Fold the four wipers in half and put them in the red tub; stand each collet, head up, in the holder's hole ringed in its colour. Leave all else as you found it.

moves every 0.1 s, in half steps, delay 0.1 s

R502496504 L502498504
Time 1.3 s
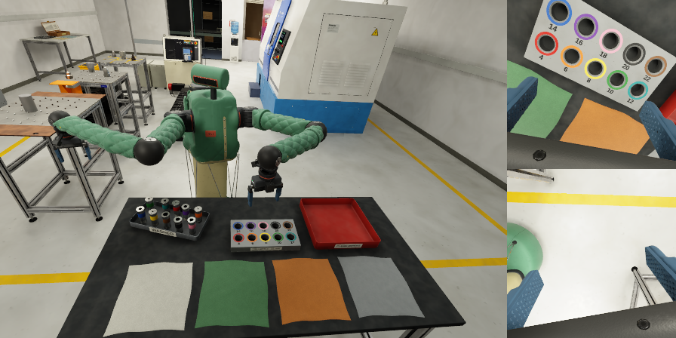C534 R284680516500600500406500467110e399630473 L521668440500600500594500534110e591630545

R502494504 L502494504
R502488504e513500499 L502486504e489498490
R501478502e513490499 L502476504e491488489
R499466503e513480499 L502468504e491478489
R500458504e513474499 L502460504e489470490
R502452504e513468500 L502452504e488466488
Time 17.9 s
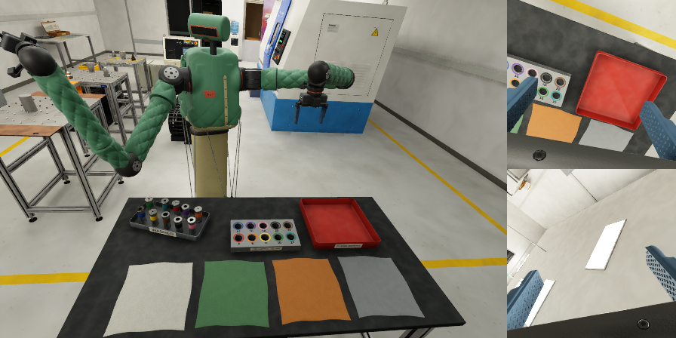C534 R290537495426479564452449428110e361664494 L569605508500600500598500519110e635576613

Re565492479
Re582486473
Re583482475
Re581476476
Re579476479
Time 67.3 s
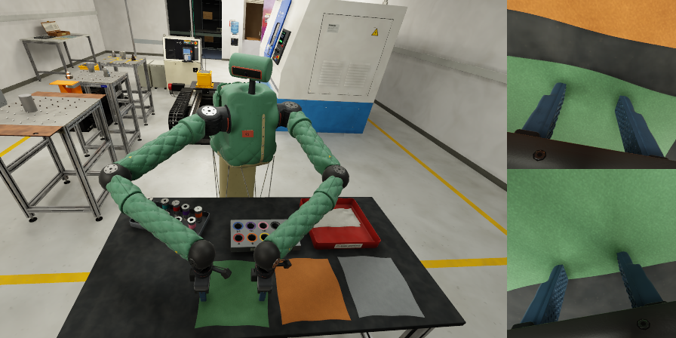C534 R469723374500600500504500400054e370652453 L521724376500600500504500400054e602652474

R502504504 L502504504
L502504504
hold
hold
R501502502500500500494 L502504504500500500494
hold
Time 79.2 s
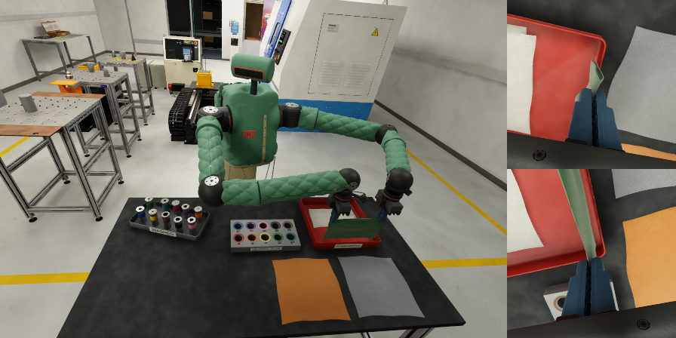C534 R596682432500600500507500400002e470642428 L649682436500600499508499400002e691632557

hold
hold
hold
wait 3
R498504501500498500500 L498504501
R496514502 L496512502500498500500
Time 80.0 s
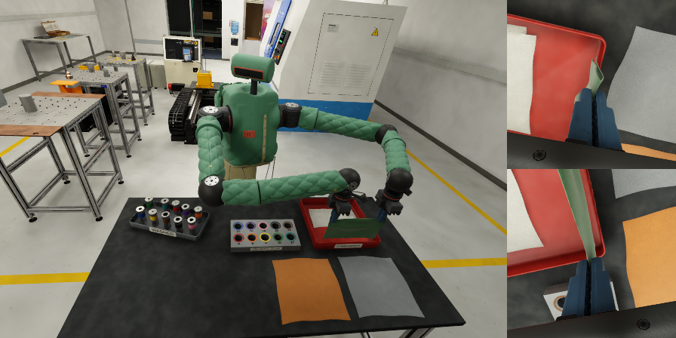C534 R596683432500600500508500400002e470643428 L649683436500600499507499400002e691632556

R497524503e508512503 L497522503
R495528504497500499500 L495528504498500501500
R496534506496500500500 L495534509496500502500
R494540511496500500500 L494538511496500500500
R494536516493498499500 L495536513493498499500
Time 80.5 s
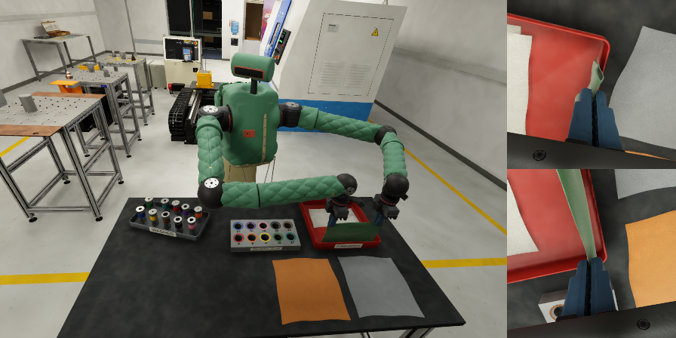C534 R596692433500600498508498400002e470646428 L648692438500600497508497400002e691635559

R493532519490498498500 L493532519491498500500
R494524525488500499500 L493524528487500500500
R494522536484500499500 L495522537484500499500
R495520542482500499500 L495518542482500499500
R496520544482500499500 L496520544482500499500
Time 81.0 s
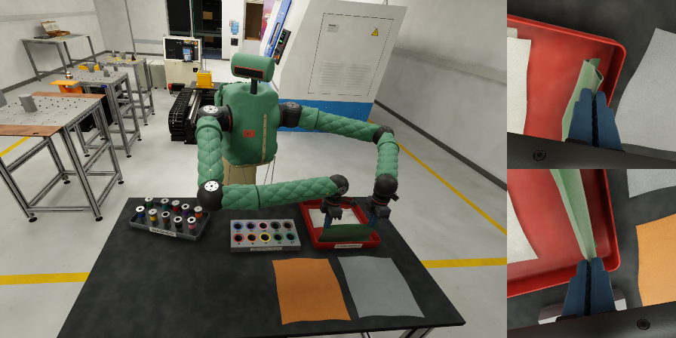C534 R595699441501599485509485401002e469649428 L647699445501599485509485401002e695639571

R496522539484500499500 L495522537484500499500
R494528534486500498500 L495526533486500498500
R494530531487500500500e517508503 L494530531487500500500
R494532531487500500500 L496530530485500500500
R495530533486500498500 L495530533485500500500e505508540
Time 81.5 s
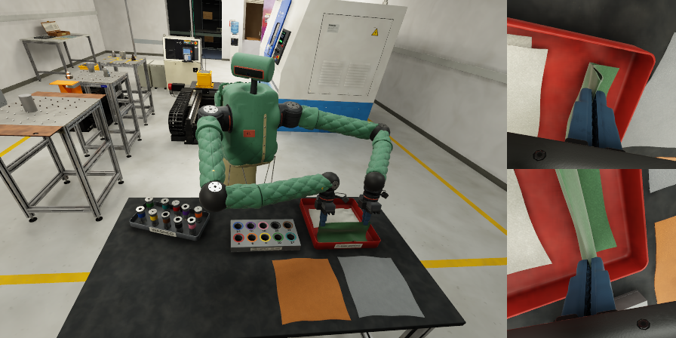C534 R594707450502596472508472404002e472650429 L647707454502596472508472404002e697642584

R495530533484500499500 L495528533484500499500
R495526533485500500500 L495526533486500498500
R494524531487500500500 L494524531486500498500
R495520528487500500500 L495520528487500500500
R496516524487500500500 L496518526487500500500
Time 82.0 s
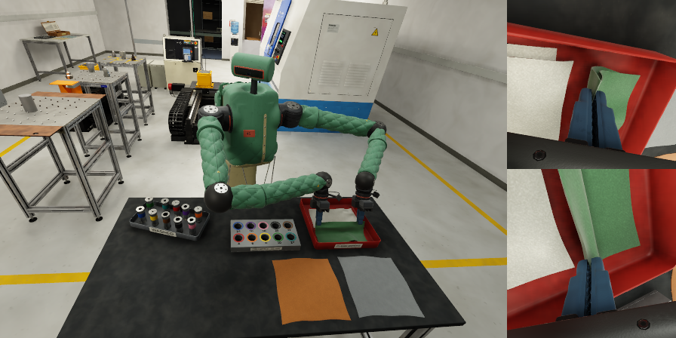C534 R593715458503591460508460409002e476653430 L646715462503591460508459409002e698643597

R497512521488500499500 L497512521488500499500
R496510520491500500500 L495510518491500500500
R496506515493500499500 L496506515493500499500
R497504512 L497504512
R497502508497500499500 L499502507497500499500
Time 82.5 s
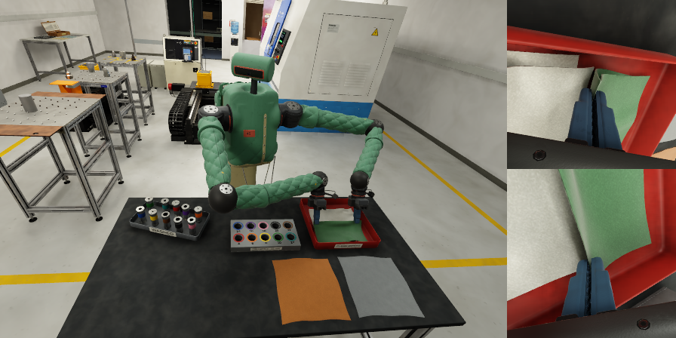C534 R593718462504588453508453412002e479654431 L645718467504588453508453412002e698644603

hold
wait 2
R497496503500502500520 L497496503500500500520
R498496505 L498494505
L498496505499502498500
R499496503498500501500 L497496503
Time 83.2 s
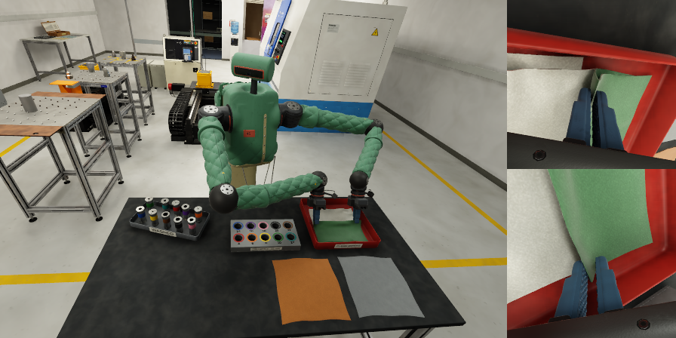C534 R593718463504588453507453412022e480654431 L646718467504588453508452412022e698644604

R497492508 L497490508
R498484514 L498482514
R495474518 L498474519
R496466520502500499503 L495466518
R498454514506500499500e504484498 L495454513505500502503
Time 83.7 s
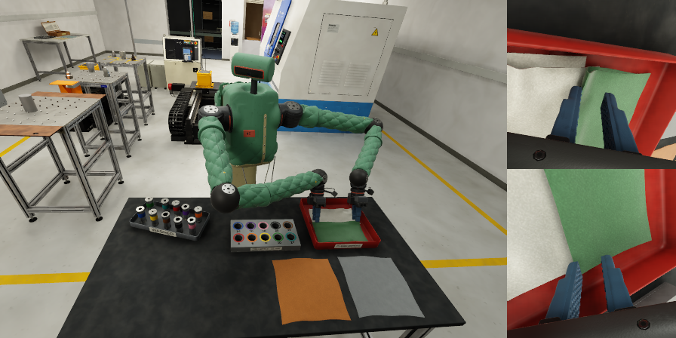C534 R592715465504588452507452413022e481653431 L646715470504588452507452413022e698642608

R497446508511500499507e501478497 L497444508512500501507
R495440504516500501500 L497440503518500501500
R495442503521500502506 L495442503522500501507
R494444496522500501500 L492444497522500501500
R489448490522500501507 L488446488522500501507
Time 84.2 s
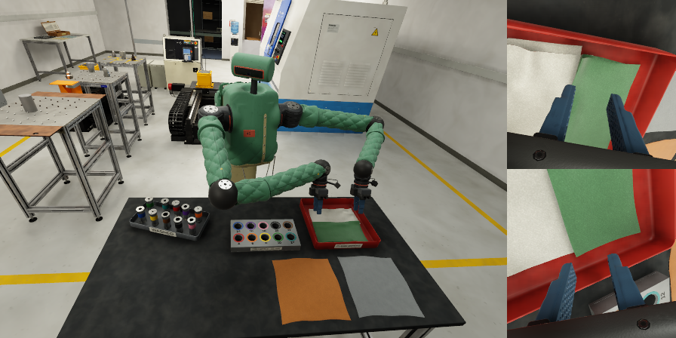C534 R592701467503593464508464407035e477648430 L645701471503593464507464407035e698639603

R484452479523500503500 L484452479522500501500e496490425
R479454468525500502507 L477452469525500502507e495488412
R473458460524500500500 L473456460525500502500e490490397
R468464455524500500504 L468462453524500500504
R470470454522500501500e463504497 L469468452522500501500
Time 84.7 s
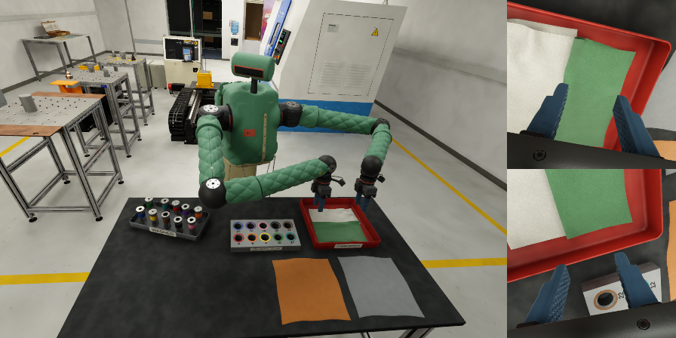C534 R587689458501599488508488401053e466648428 L639689462501599487508487401053e697636581

R474472457519500502503 L473472455520500500503e478496404
R478484466514500502500 L479484468515500500500e479504421
R483492477512500501500 L484494479512500501500e485506443
R492494488 L492492488e489502466
R497494497
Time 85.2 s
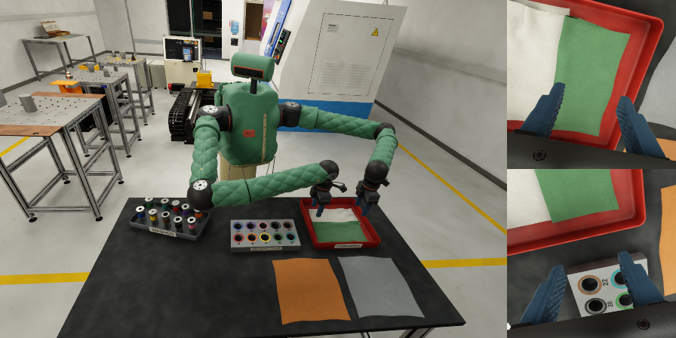C534 R582686449500600500508500400056e460648427 L635685454500600500508500400056e694634566

hold
hold
hold
hold
R497498499 L497498499
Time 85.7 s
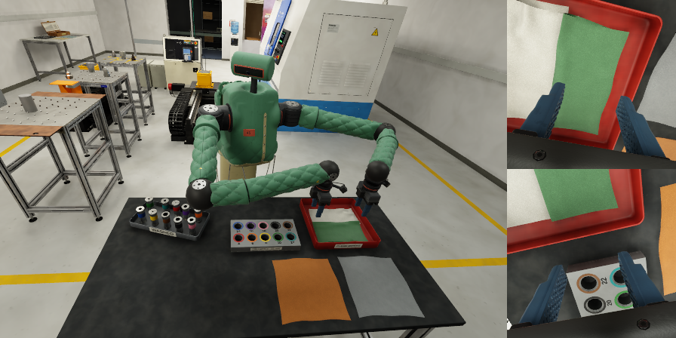C534 R582685449500600500508500400056e459647427 L635685453500600500508500400056e694634566

hold
hold
L496496502
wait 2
R488498488 L488496488e492516473
R477498473 L478496475
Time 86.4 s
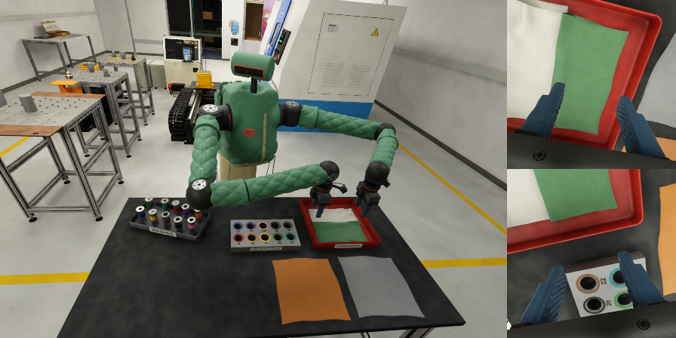C534 R582685449500600500508500400056e458647427 L635685453500600500508500400056e693634564

R465498457 L465498457
R457494445 L456494443
R445502433 L445502433
R439502425 L441502424
R436504419e444498504 L438504418499498498500e451506397
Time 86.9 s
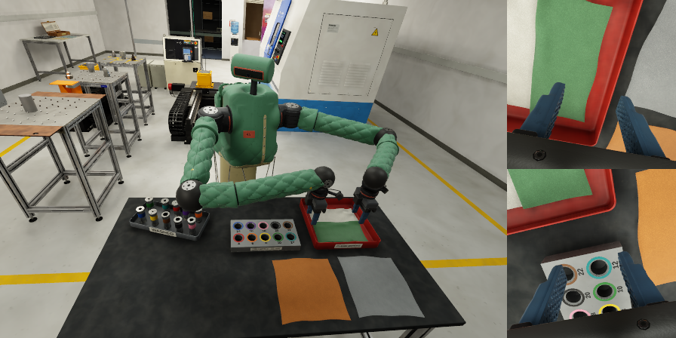C534 R570686432500600500508500400056e445648427 L623686436500600500508500400056e686637546

R437506416 L437506416e444504398
R438508418 L438508418e443508405
R442510426 L443512425500500500500e441514410
R445512428 L448512429e443512418
R452514434 L449514433
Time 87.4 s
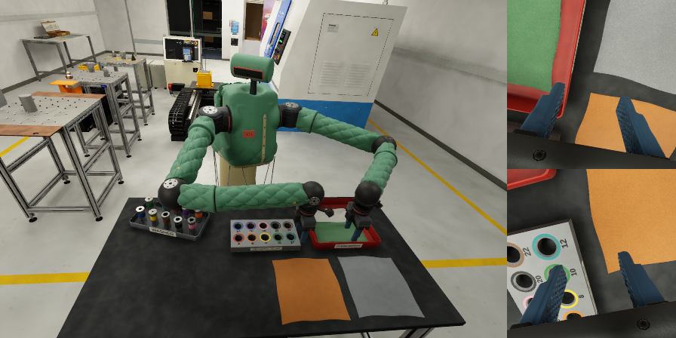C534 R556689411500600500508500400056e431647428 L609689415500600501508501400056e674637524

R456516437 L453514436
R457516440499502498500 L457516440
R462520445 L462520445
R466522450e493508503 L466522450
R472522453 L472522453
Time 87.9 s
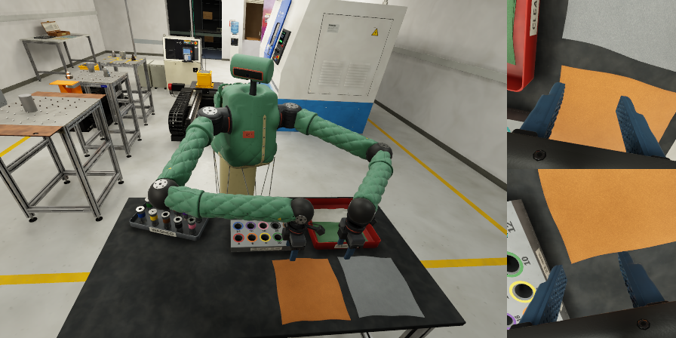C534 R545695394500600500508500400056e424649429 L598695399500600501508501400056e661640509

R476524458 L478524457
R481528464 L481528464
R484528465 L485528467
R491528471 L491528471
R495530476 L495530474
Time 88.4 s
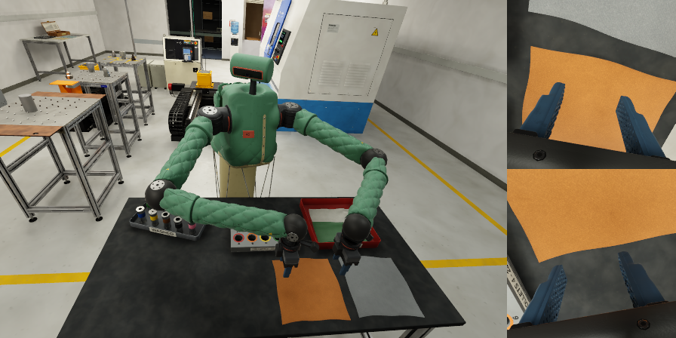C534 R541702385501600500508500400056e422652430 L594702389500600501508501400056e653644501

R498538481 L500538480
R500546485 L500548487
R501552488 L500554491e472530482
R503550492e524524500 L501550493
R502538495 L502538495
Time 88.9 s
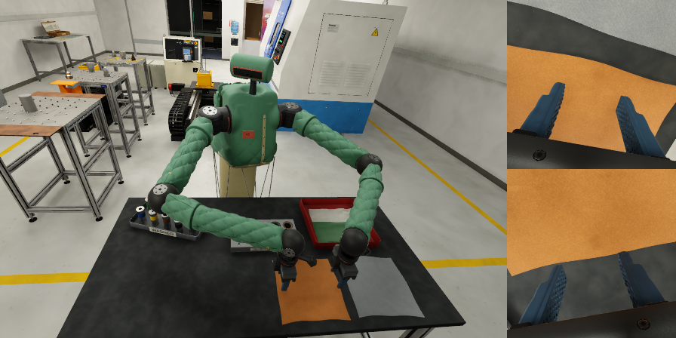C534 R541715380500600500508500400056e424657430 L594715384500600501508501400056e649649498

R502526499 L502528499
R499522503 L501522502
R501518502 L501518502
R501516502 L499514503
R501514502 L501512502
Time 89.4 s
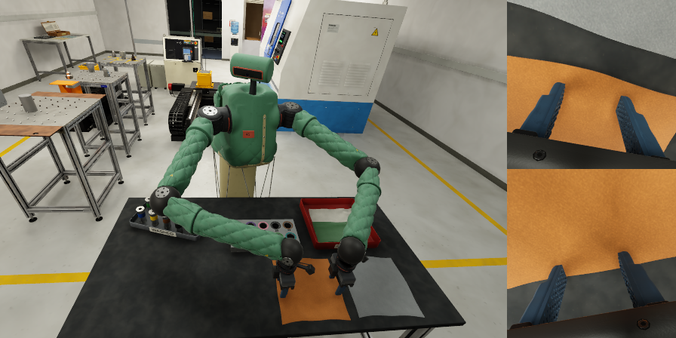C534 R541722379500600500508500400056e425660431 L594722383500600500508500400056e648652498

R501510502 L501510502
R501504502 L499506503
L499502503
hold
hold
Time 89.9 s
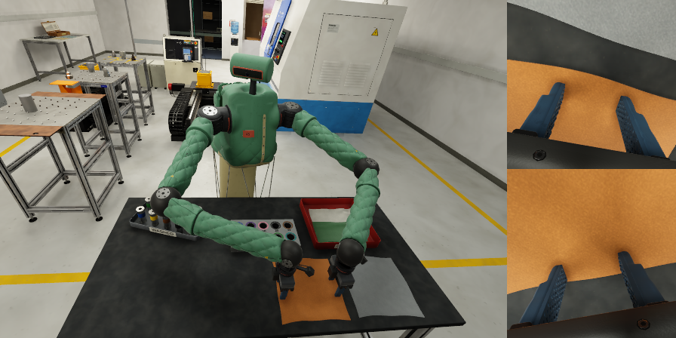C534 R541724379501600500507500400056e425661431 L594724383501600500508500400056e647653498

R501502502500500500490 L499502503500500500490
R501502502500500500490 L499502503500500500490
L499502503500500500496
R500502504500500500503 L500502504501500502503
R500502504500500500496 L500502504501500502494
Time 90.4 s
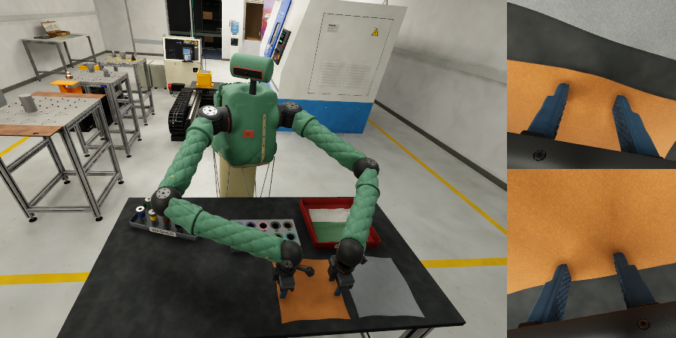C534 R541724379501600500507500400049e425661431 L594724383500600500508500400050e647653498

hold
L499502503500500500500
hold
hold
hold
R501502502500500500492 L500502504500500500493
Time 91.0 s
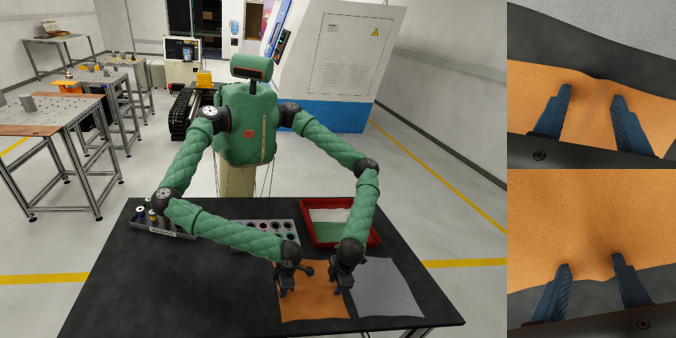C534 R541724379501600500507500400043e425661431 L594724383500600500509500400043e647653498

hold
hold
hold
R500502504500500500494 L501502502500500500494
hold
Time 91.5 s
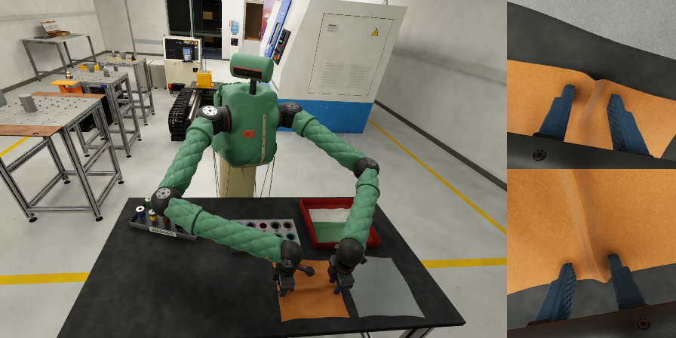C534 R541724379501600500507500400031e425661431 L594724383501600500509500400031e647653498

hold
hold
R501502502501500502494 L502502504501500502494
hold
L500502504500500500500
hold
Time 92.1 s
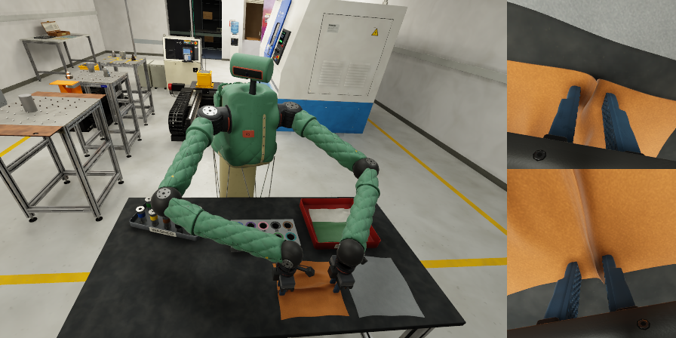C534 R541724379500600500507500400025e425661431 L594724383500600500509500400025e647653498

R500502504500500500494 L500502504500500500493
hold
hold
hold
R500502504500498500493 L501502502500500500494
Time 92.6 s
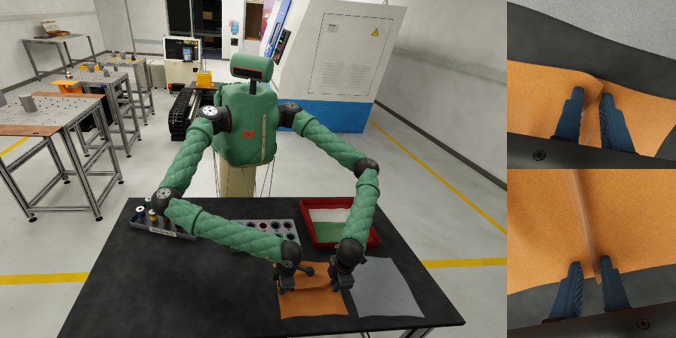C534 R541724379500600500507500400013e425661431 L594724383501600500509500400013e647653498

hold
R500502504500500500500
hold
R500502504500500500494 L502502504500500500495
hold
R500502504501500502503
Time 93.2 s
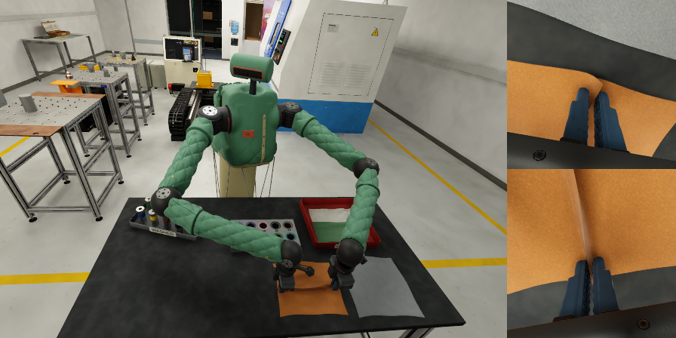C534 R541724379501600500508500400005e425661431 L594724383501600500509500400008e647653498

hold
R500502504500500500495
hold
hold
hold
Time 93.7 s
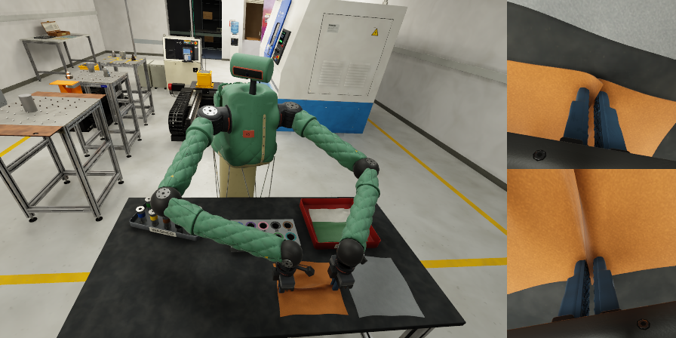C534 R541724379501600500508500400002e425661431 L594724383500600500509500400008e647653498

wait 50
R500496504 L502496504
R500490504 L502490504
R502482504 L502482504
R501474502 L500476504500500500495
R502470504 L500470504
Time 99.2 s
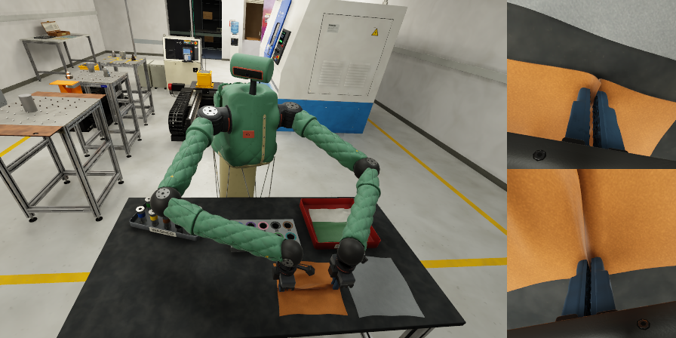C534 R541721379500600500508500400002e425660431 L594721383500600500509500400006e648652498

R502468504501500502500 L499468503
R502466504 L501464502
R501462502e517484494 L501462502e490484487
R501458502 L501456502
R501452502 L499452503
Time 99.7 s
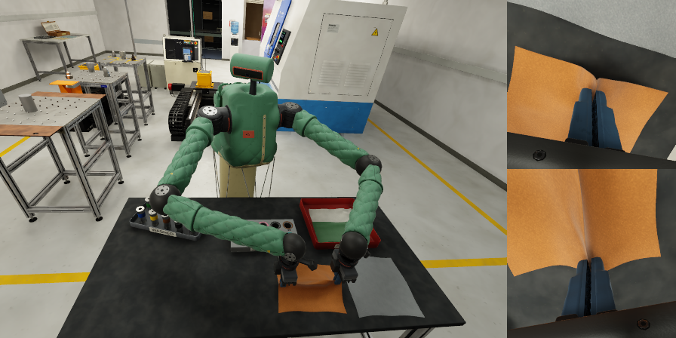C534 R541711379500600500508500400002e425655430 L594711383501600500509500400002e649647498

R502452504 L500450504
R502448504 L502448504
R501442502 L501444502501500502500
R501438502 L501440502
R501436502 L502436504
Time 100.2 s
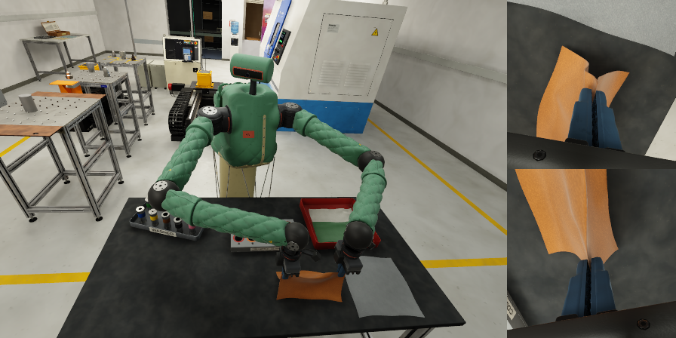C534 R541698379500600500508500400002e425650429 L594697383500600500509500400002e650642498

R503434503e521472493 L503434505e488474488
R510432513 L510434513e495474494
R521436526 L520436524e509476505
R534444541e538488491 L534446540
R546458552e541490492 L544456552
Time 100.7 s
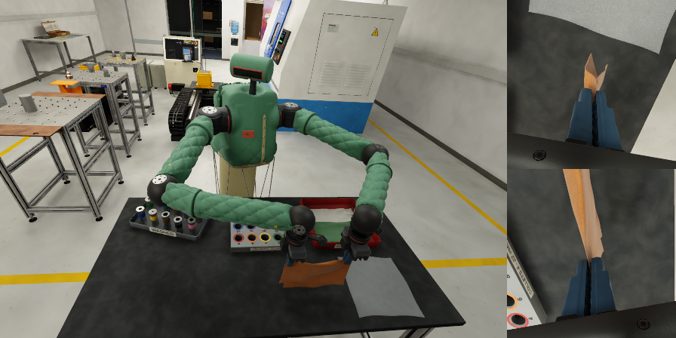C534 R545684384500600500508500400002e427643428 L598684388500600500509500400002e655634502

R548468553 L547468553
R545490554 L545490554
R541496551 L541496551
R541500551 L539498551
R540498554 L540498554
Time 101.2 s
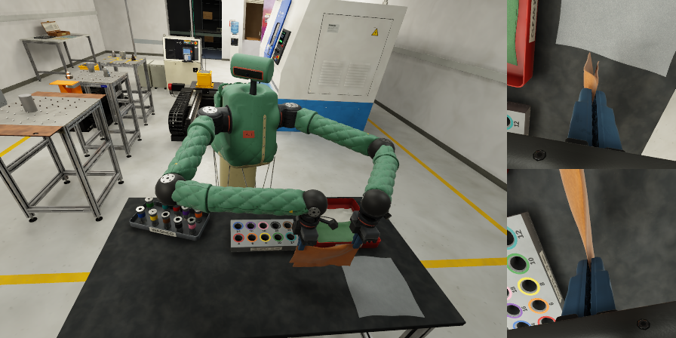C534 R557680397500600500508500400002e435642427 L609680401500600500508500400002e667633514

R541496556 L543498555
R543496555 L543498555
R544498557 L541498556
R544498557e549504497 L542496558
R541498556 L542496558
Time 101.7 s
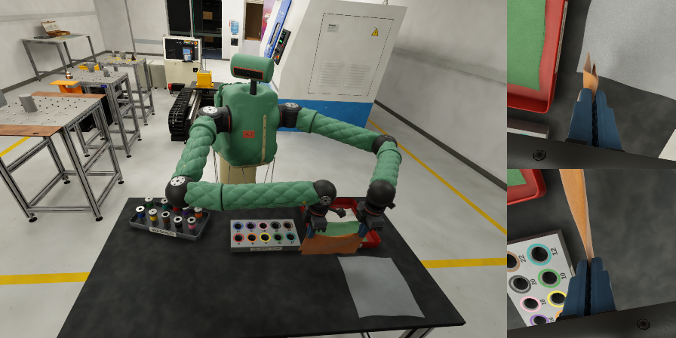C534 R569680413499600500508500400002e444643426 L622680417500600500509500400002e677634529

R542498558 L542496558
R543498560 L543498560e530500550
R543498560e551508501 L543498560
R544498563 L546496562
R541496560 L541496560
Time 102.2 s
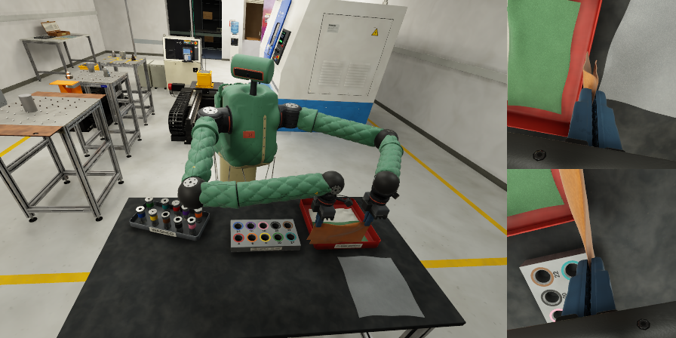C534 R580680427500600500508500400002e455643426 L633680432500600500508500400002e687632546

R537502558 L539502557
R536500550 L534498550
R532500547 L532496545
R528498542 L527496540
R525498539 L526498538
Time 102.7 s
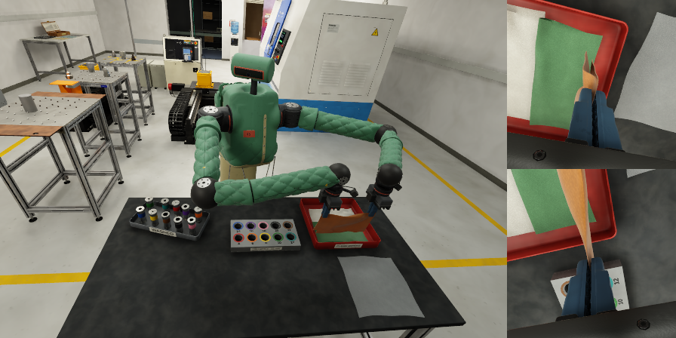C534 R590681440499600500508500400002e465645427 L642681445500600500509500400002e692633561

R520498535 L520498535
R519498531 L518498529
R514498522 L513496523
R510498517 L511498519
R502498510
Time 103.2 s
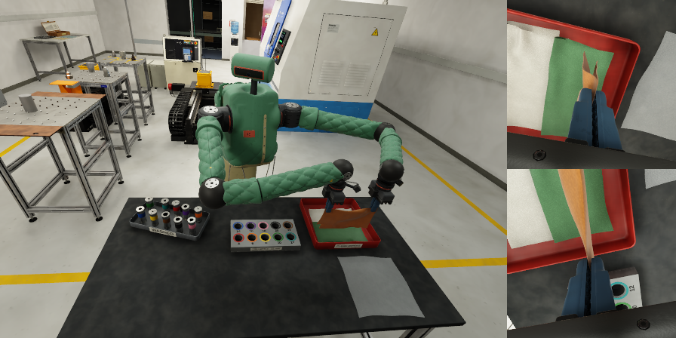C534 R595681447500600500508500400002e471645428 L647681452500600500508500400002e694634569

L500496504
hold
hold
R499496503
hold
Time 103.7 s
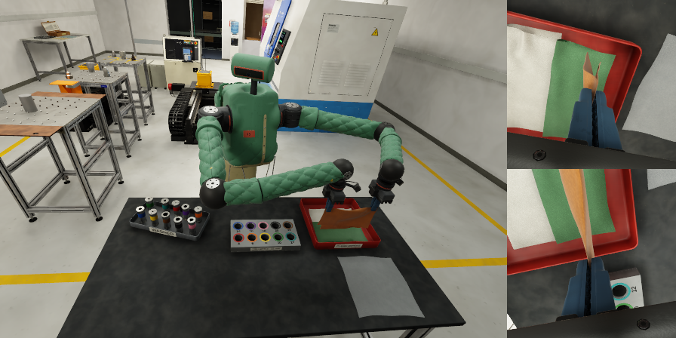C534 R595681448500600500508500400002e472645428 L647681452500600501509501400002e695634569

R499496503
R499496503 L497498503
hold
R497496503
hold
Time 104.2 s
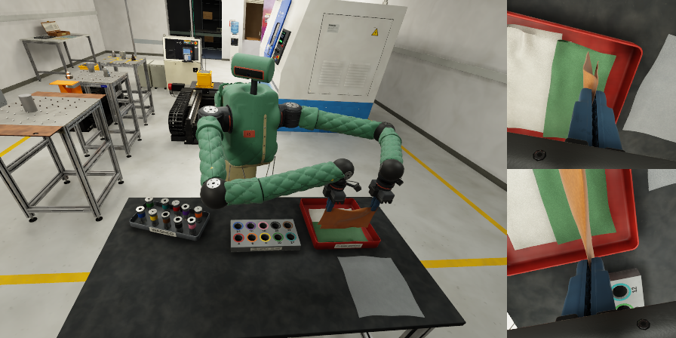C534 R595681448500600500508500400002e472645428 L647681452500600501509501400002e695634569

hold
hold
hold
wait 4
R495504504 L498502505499502498500
R495512509e510506502 L498510510
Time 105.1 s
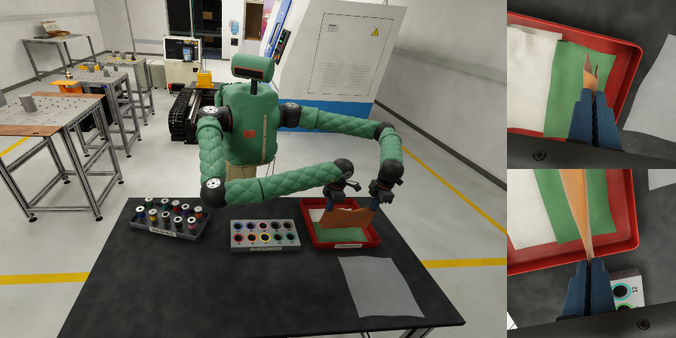C534 R595682448500600500508500400002e472646428 L647682453500600500508500400002e695634570

R496522515 L498520514
R496526520497500499500 L496526520498500501500
R495534527495500498500 L495534527496500500500
R494536531493500499500 L494536531493500499500
R494536536493500499500 L496534535491500500500
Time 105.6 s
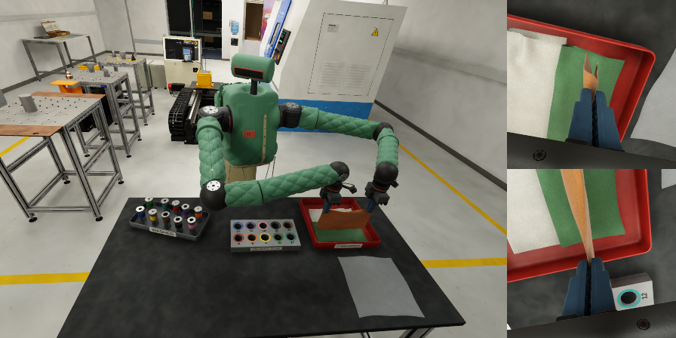C534 R594690454500600497508497400002e471649429 L647690458501600498508498400002e696637576

R493534538491500500500 L495532537489502501500
R494528540487500500500 L494528540485500500500
R494524545482500499500 L493524543482500499500e508502556
R494522545479500498500 L496522544481500498500e508500560
R495524542481500498500 L496524544481500498500
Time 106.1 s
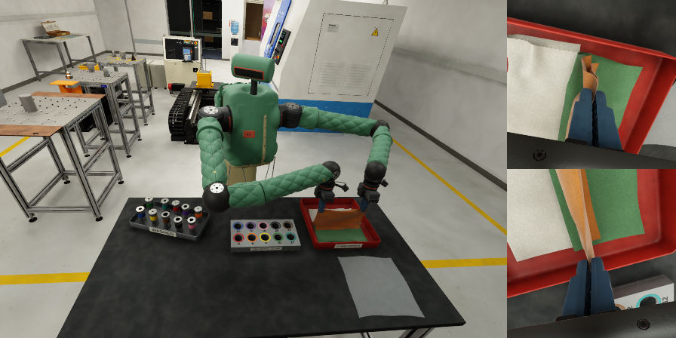C534 R593698464501599484508484402002e474652429 L646698468502599484507484402002e698638592

R496530539484500499500e525504506 L494528540482500499500
R496534539485500500500 L495532537485500500500
R494534536485500500500 L496534535485500500500
R495538537486500498500 L495538537486500498500
R495534537486500498500 L495534537484500499500
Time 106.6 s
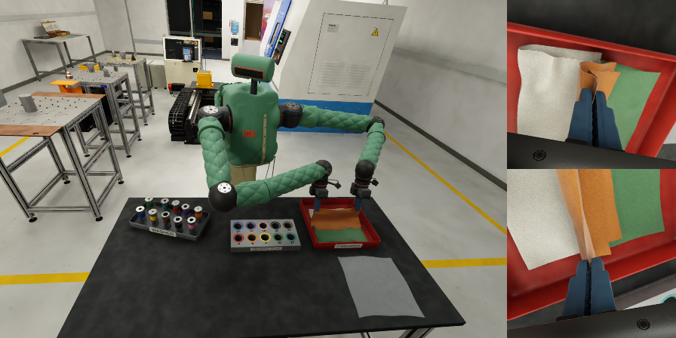C534 R592708474502596470507470405002e480653431 L646707478503595470507470405002e698639607

R495530537484500499500 L495530537484500499500
R494526536485500500500 L496524535485500500500
R494522531487500500500 L496520530487500500500
R495518527488500499500 L495518527488502499500
R497512521491500500500 L497514521491500500500
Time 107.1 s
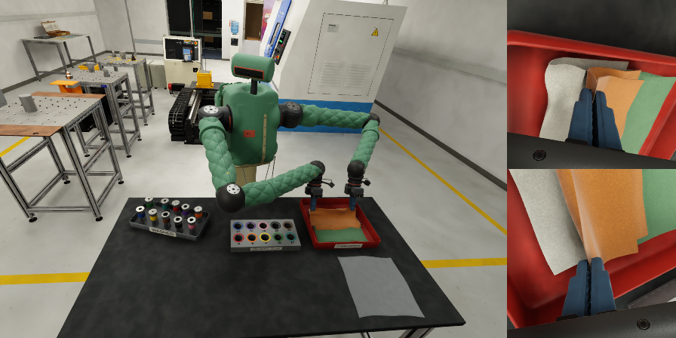C534 R591715482503591459507459409002e486656433 L645715486503591458506458409002e697639620

R498508519493500499500e521490503 L497510517493500499500
R498506514494500501500e523480503 L496504515493500499500
R497502508e516482501
L497498503
hold
